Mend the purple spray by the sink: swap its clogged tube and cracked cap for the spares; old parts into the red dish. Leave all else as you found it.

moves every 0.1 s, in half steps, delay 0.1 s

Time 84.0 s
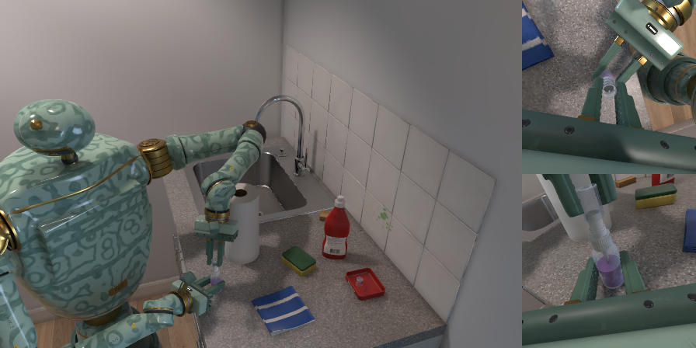C531 R468721467560526575578500438030e370714395 L466703466493596472403500523018e491644551

hold
hold
hold
hold
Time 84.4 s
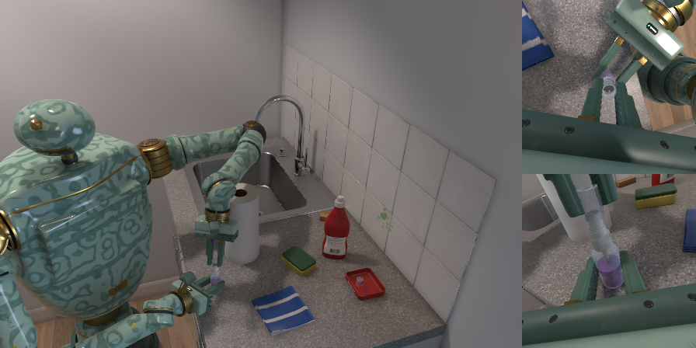C531 R468721467560526575578500438030e370714395 L466703466493596472403500523018e491644551

L499500502
hold
hold
hold
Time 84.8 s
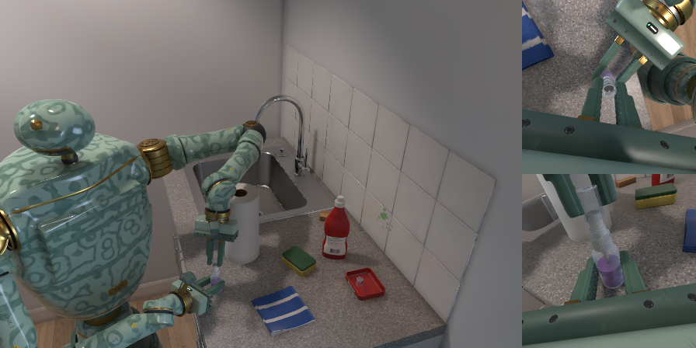C531 R468721467560526575578500438030e370714395 L466703466493596472403500523018e491644551

L497502501
L497506501
L500512500
L500516500
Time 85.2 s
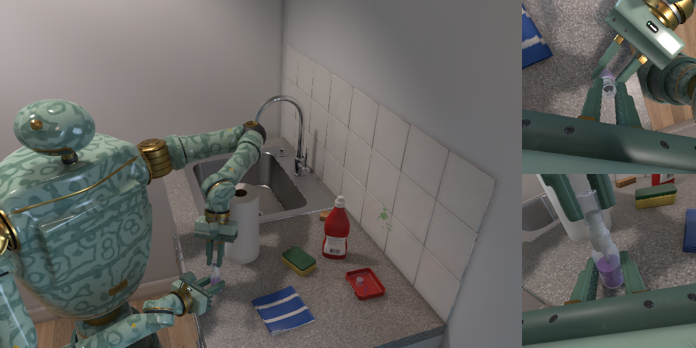C531 R468721467560526575578500438030e370714395 L465704466493596472403500523018e491645551

L500518500
L500518500
L500514500
L499514502
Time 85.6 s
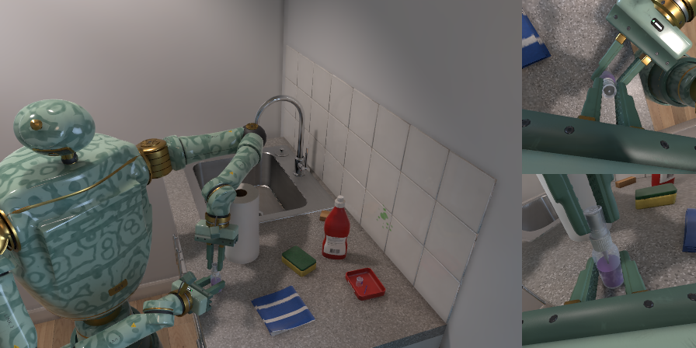C531 R468721467560525575578500437030e370714395 L465707466493596471403500523018e491646551

L499512502
L501508503
L501502503
L500496500
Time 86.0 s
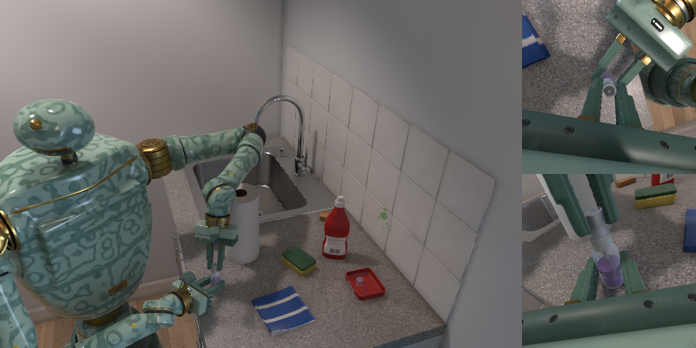C531 R468721467560526575578500437030e370714395 L465707466493595471403500523018e491647551

L500494500
L500492500
hold
hold
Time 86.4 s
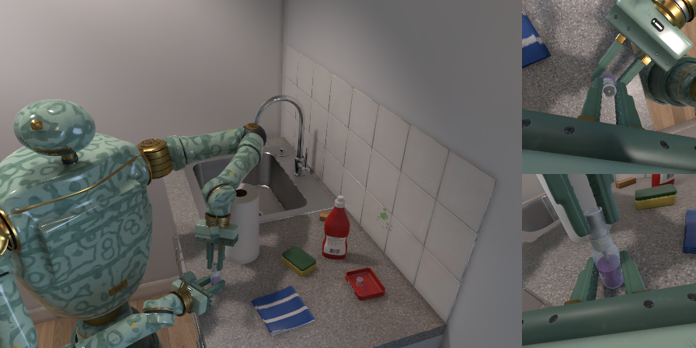C531 R468721467560525576578500438030e370714395 L465706466493596472403500523018e491646551

hold
hold
L499496502
L499498502
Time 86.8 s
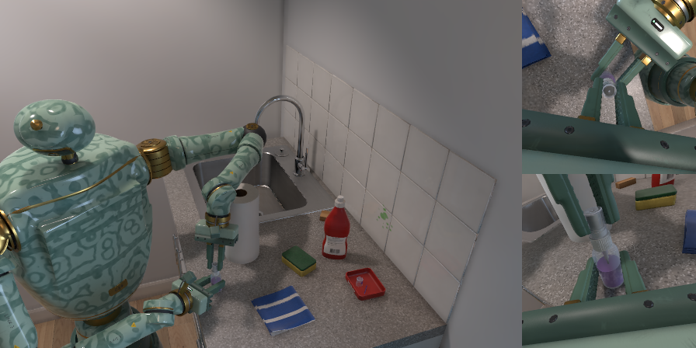C531 R468721467560525576578500438030e370714395 L466706466493596472403500523018e491646551

L499500502500500500516
hold
hold
hold
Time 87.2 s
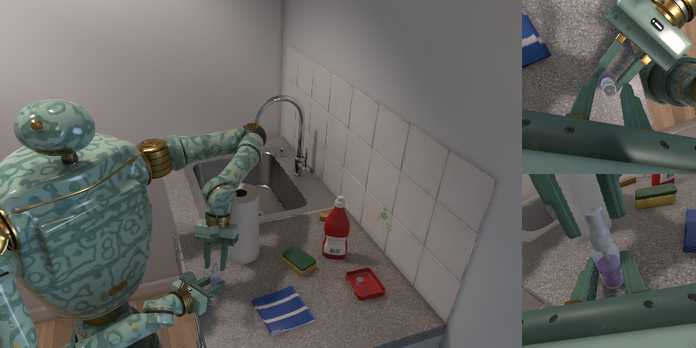C531 R468721467560526575578500438030e370714395 L466706466493596472403500523034e491646551

L500498500
L500492500
L498480499
L498464499
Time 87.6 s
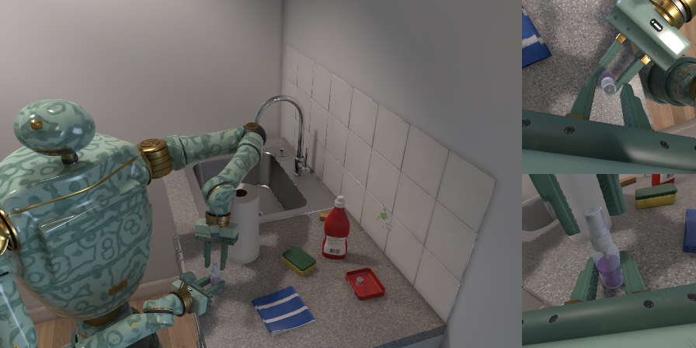C531 R468721467560526575578500438030e370714395 L466705466493596472403500523034e491646551

L499450502500502500526e497474507
L506440507e493468512
L511436509500500500500
L516434513
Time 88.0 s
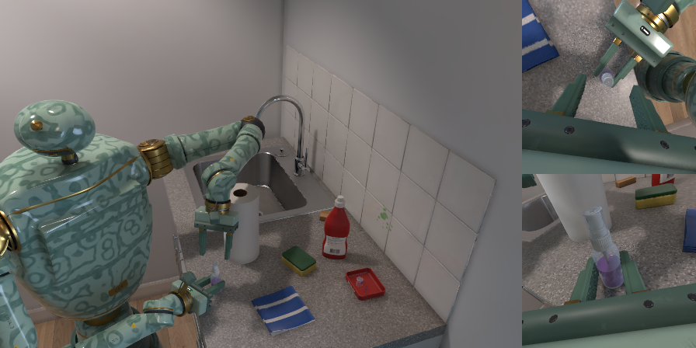C531 R468721467560526575578500438030e370714394 L467694467493596472403500524060e490641553

L518436518
L516450515
R500500500500500500523 L511466511
L507484505500500500500
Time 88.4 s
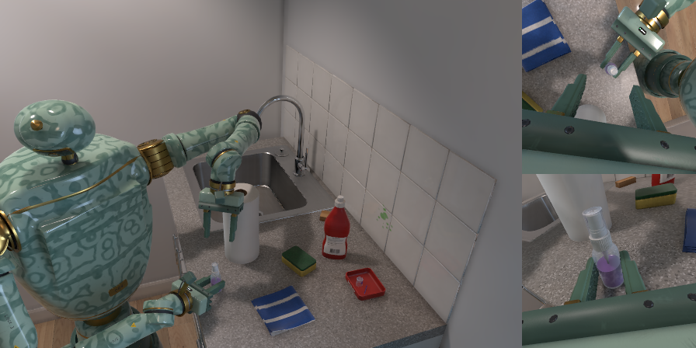C531 R468721467560526575578500437034e370714394 L470682470494596472403500524060e487637557

hold
hold
R498498499
R492494493
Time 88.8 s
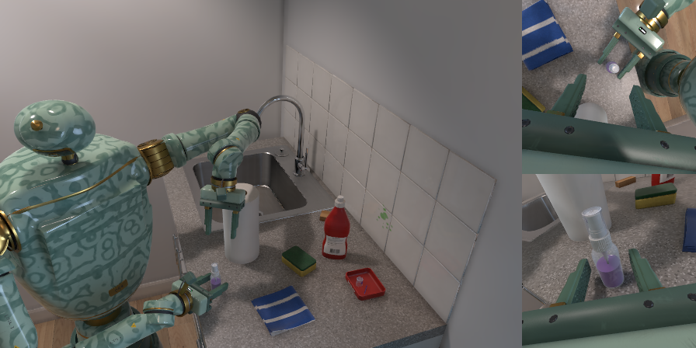C531 R468721467560526575578500438053e370714394 L471681471493596472403500524060e487637558

R485488483
R475480471 L498498499
R467470459
R465460453
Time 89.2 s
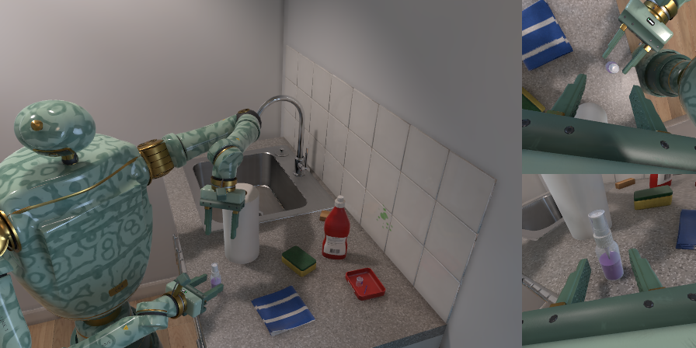C531 R464718462561526575578500437053e367714391 L471681471493596472403500524060e487637558

R465452458
R472458467
R482468480
R491482490
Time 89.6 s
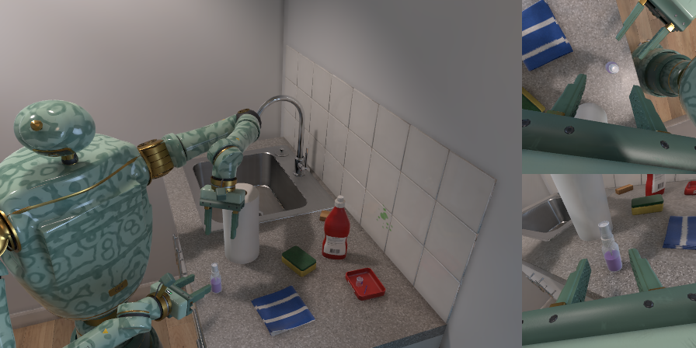C531 R457709454561526575578500437053e361710383 L471681471493596472403500524060e487637558

hold
hold
hold
hold
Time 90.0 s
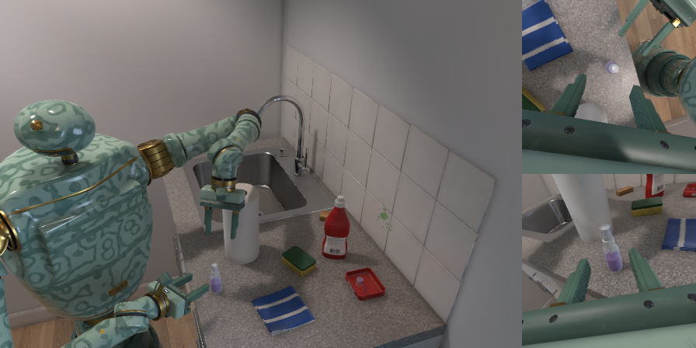C531 R457708453560526575578500438053e360709381 L471681471493596472403500524060e487637558

hold
hold
hold
hold
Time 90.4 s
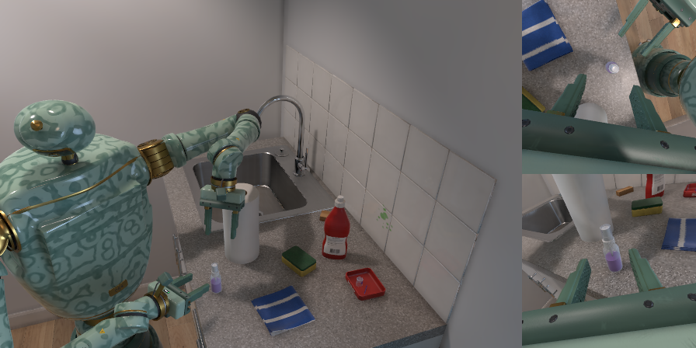C531 R457708453560526575578500438053e360709381 L471681471493596472403500524060e487637557

hold
hold
hold
hold
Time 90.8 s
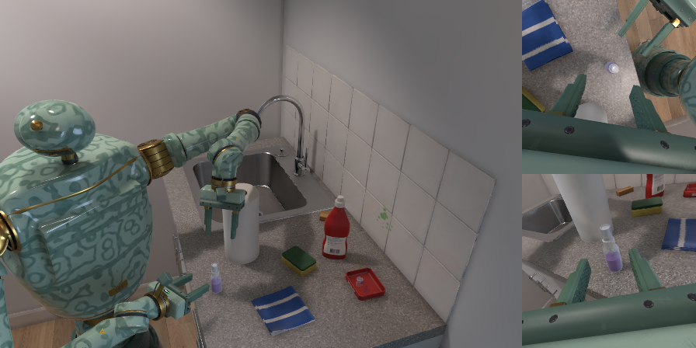C531 R457708453560526575578500438053e360709381 L471681471493596472403500524060e487637557

done
